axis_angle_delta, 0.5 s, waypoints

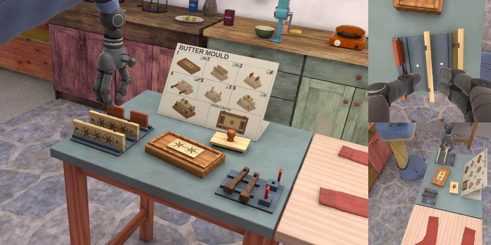R 614 -444 136, 0 0 -100, -96 27 0, 30, tips 0 -27 177, 15 25 178, -15 25 178. Base. Camera -415 -999 652, 85 26 -45, 32 -95 7

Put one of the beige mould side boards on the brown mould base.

position: -0.4 -0.2 -1.2; rotation: 0.00 0.01 1.00 7.2; gripper: 3.0; thumb: 0.0 -0.1 0.0; index: 0.0 0.0 0.0; middle: 0.0 0.0 0.0
